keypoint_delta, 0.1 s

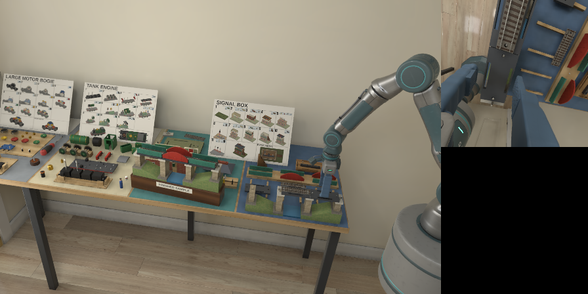R 480 957 1314, 1 100 7, 16 -7 98, 66. Base. Camera 1102, 3 52 86, 100 -5 0

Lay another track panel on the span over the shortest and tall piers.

R490485519503500512500500493
